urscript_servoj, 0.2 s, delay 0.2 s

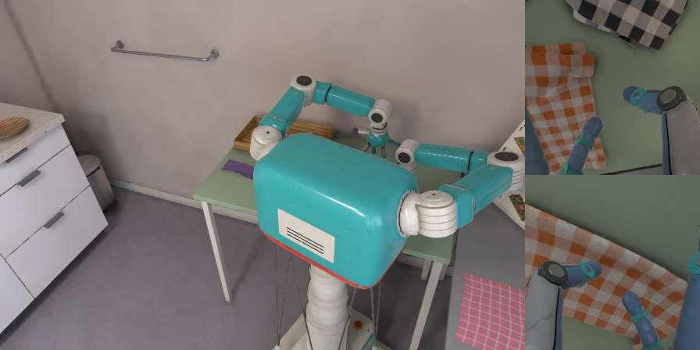R joints 82 36 -83 113 81 -80 4, 366 -75 63, 2 0 -100, 1 100 0, 32, tips 0 -23 123, 94 0 110, 0 22 123, -96 0 108. L joints 94 38 -86 96 88 -77 -44, 478 85 130, 14 2 -99, 52 85 10, 32, tips 0 22 123, 96 0 108, 0 -23 123, -95 0 110. Torso joints 423. Base. Camera -739 -462 1095, 56 55 -62, 64 -76 -9
servoj([1.4333, 0.6293, -1.4496, 1.9656, 1.4112, -1.3936, 0.0750]) # right
rq_move(191) # right
set_thumb([0.000, -0.023, 0.123]) # right
set_index([0.094, 0.000, 0.110]) # right
set_middle([0.000, 0.022, 0.123]) # right
set_ring([-0.096, 0.000, 0.108]) # right
servoj([1.6456, 0.6551, -1.5023, 1.6741, 1.5428, -1.3490, -0.7661]) # left
rq_move(190) # left
set_thumb([0.000, 0.022, 0.123]) # left
set_index([0.096, 0.000, 0.108]) # left
set_middle([0.000, -0.023, 0.123]) # left
set_ring([-0.095, 0.000, 0.110]) # left
set_torso([0.423])
set_base([0.000, 0.000, 0.0000])

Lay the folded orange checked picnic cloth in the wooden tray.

servoj([1.4272, 0.6221, -1.4553, 1.9598, 1.4020, -1.3891, 0.0760]) # right
rq_move(190) # right
set_index([0.096, 0.000, 0.108]) # right
set_middle([0.000, 0.023, 0.123]) # right
servoj([1.6357, 0.5740, -1.4885, 1.5567, 1.5766, -1.3605, -0.6623]) # left
set_thumb([0.000, 0.023, 0.123]) # left
set_ring([-0.096, 0.000, 0.109]) # left
